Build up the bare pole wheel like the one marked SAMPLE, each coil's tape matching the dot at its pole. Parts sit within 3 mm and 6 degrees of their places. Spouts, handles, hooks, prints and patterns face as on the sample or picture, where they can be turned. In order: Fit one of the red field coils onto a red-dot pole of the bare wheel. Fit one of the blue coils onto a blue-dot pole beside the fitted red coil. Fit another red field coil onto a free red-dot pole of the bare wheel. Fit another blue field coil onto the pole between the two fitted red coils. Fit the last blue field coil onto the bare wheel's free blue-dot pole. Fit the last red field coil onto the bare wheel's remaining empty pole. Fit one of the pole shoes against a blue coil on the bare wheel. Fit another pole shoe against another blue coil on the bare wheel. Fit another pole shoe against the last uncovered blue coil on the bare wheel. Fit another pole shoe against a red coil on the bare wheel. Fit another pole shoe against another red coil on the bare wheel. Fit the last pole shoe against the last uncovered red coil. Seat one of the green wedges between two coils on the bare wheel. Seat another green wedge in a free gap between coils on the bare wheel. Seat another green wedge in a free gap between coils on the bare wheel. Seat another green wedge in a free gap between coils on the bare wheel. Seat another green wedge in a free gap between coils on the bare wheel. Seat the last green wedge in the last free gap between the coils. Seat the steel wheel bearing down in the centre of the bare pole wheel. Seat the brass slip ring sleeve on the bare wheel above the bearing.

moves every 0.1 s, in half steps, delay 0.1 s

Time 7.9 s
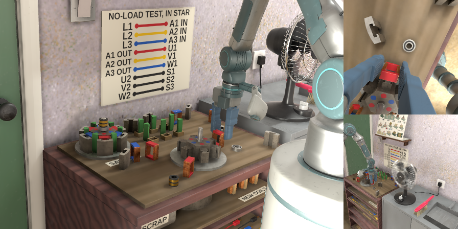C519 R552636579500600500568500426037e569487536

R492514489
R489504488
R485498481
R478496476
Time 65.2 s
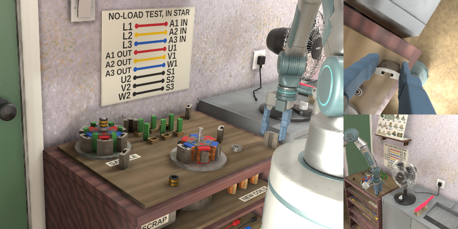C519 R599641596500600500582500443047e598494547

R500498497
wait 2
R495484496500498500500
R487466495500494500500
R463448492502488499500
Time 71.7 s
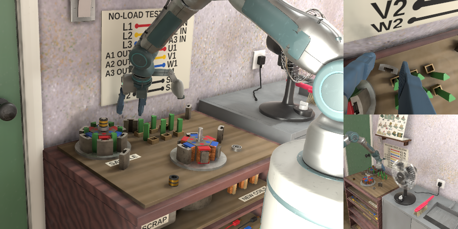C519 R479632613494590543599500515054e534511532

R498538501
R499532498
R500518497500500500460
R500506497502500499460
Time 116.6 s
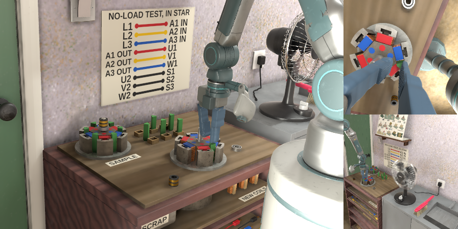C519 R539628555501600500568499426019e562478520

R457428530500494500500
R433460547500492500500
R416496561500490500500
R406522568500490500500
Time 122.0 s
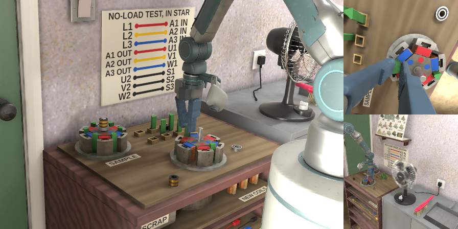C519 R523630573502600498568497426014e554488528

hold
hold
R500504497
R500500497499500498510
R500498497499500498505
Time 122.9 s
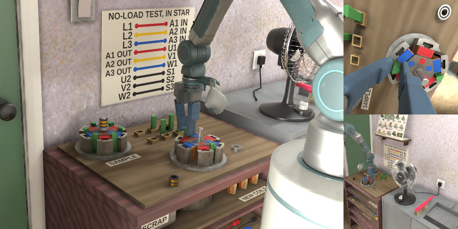C519 R523632573503600498568496426019e553489529

R500492497
R502472496
R502452496
R497460502502500503500
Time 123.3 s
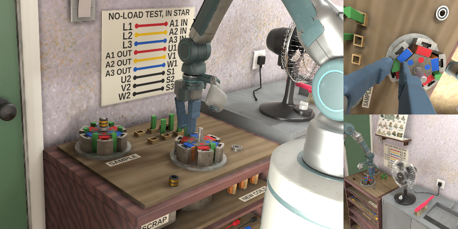C519 R523629573503600498568496426019e554488528

R490486510503500505500
R490508510
R495514503
R500516497
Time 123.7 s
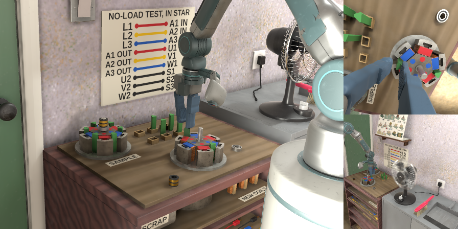C519 R521627574501600499568499426019e555486527

R502516496
R500522497
R499526498
R499528498
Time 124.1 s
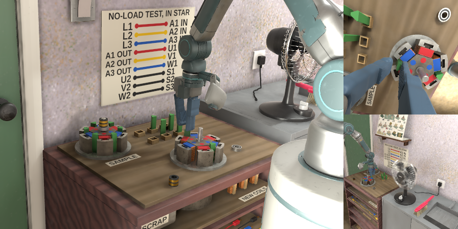C519 R521629574501600499568499426019e554488528

R500526497
R500520497
hold
hold
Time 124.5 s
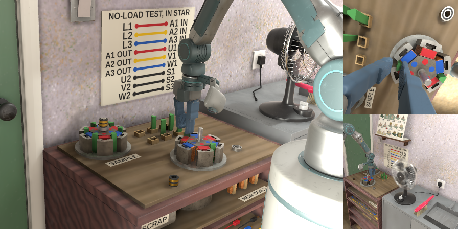C519 R521631574501600499568499426019e553489529

R500504497
R499494498
R490486510
R479480527501500502504
R461480552501498502500
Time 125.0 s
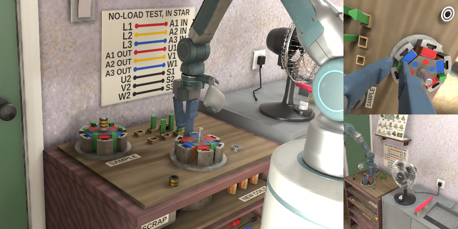C519 R520630575501600499568499426019e553489529

R443486576
R431494590501498502500
R427500595503498500500
R429502594503498500500
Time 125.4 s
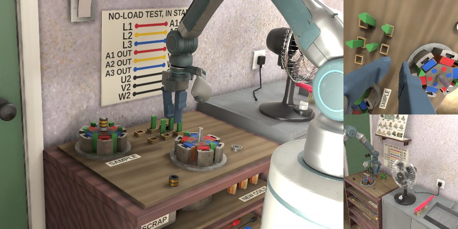C519 R512628587501600499568499427023e550496534

R433502589503498500500
R444502571501498502500
R461500549502498503500
R480498524
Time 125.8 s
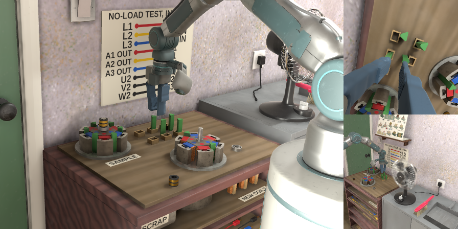C519 R497629607501600499570499428023e544513542

hold
R500496497
hold
hold
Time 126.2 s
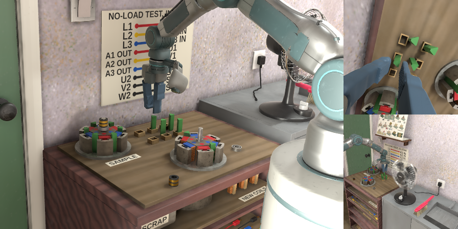C519 R494629611500600500570500428023e543516543

R500508497
R500520497
R499534498500500497500
R497536500
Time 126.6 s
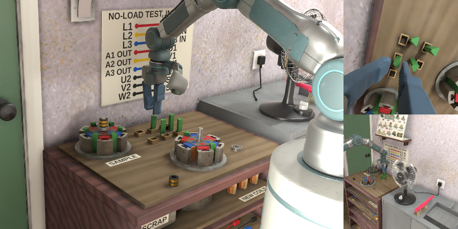C519 R494631611500600500570500428023e543517543

R497530500
R499516498500500500477
hold
R500498497
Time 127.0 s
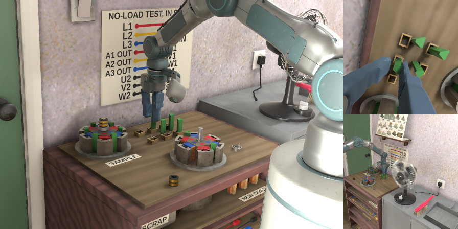C519 R494637611501600500570499428023e541522545

hold
hold
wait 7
R501474494
R501448494
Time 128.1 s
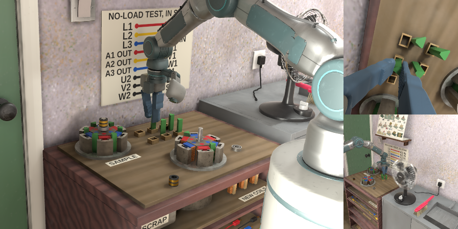C519 R494638611501600500570499428014e541522545

R505412489501502502500
R511396480500508500500
R519402465500516500500
R527426447499524498500
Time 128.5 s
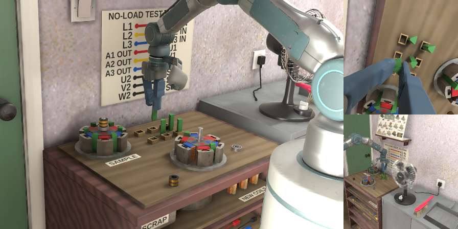C519 R495624610500600500568500427014e544512541

R535462432497534500500
R540488421497540500500
R544504416497542500500
R544506416497540500500
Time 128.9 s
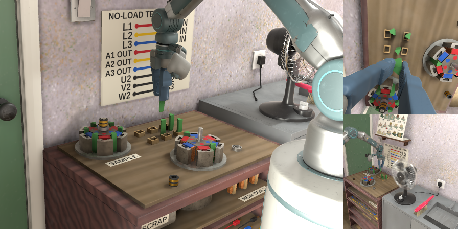C519 R501614597500600500551500414014e548497533

R544506416497540500500
R544506416497542500500
R544504416497542500500
R544506416498542501500
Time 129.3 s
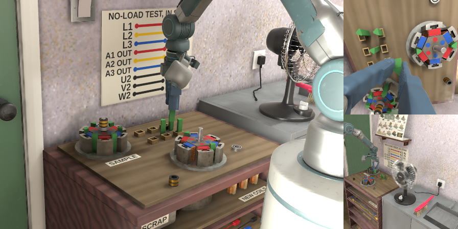C519 R509616581500600499524499403014e553487525

R544508416498540501500
R545510417497540500500
R543514419497540500500
R542516420497540500500
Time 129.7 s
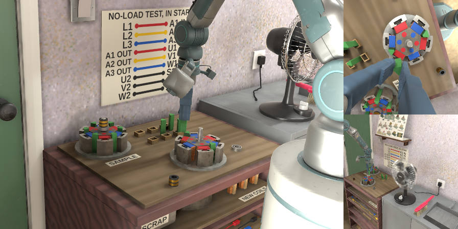C519 R518618564500600498495498400014e556479518

R533514433498532501500
R524508451500524500500
R514504475
hold
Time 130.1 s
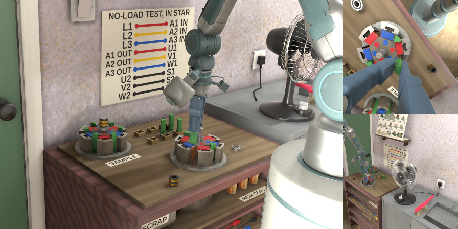C519 R525621551499600498472498404014e558475513

R502498499498500501500
hold
hold
hold
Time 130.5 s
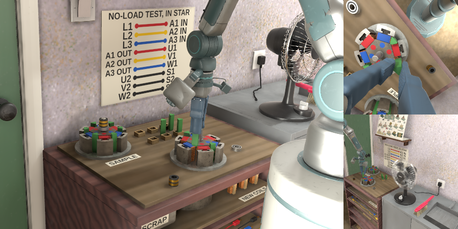C519 R525621550499600497470497405014e559475513

R502502499
R502508499499500498500
R502516499
R499520498
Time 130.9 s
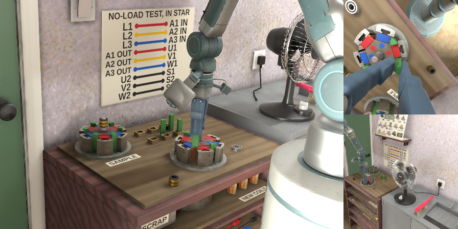C519 R526623550500600497470497405014e558476514

R500528497
R502534499
R503542498
R502548499
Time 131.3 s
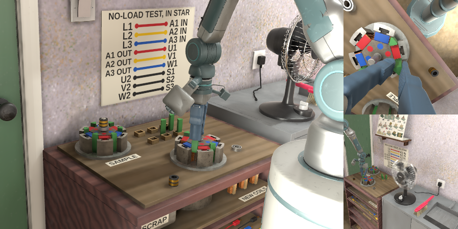C519 R526627550500600497470497405014e556479517

R502536499
hold
hold
hold
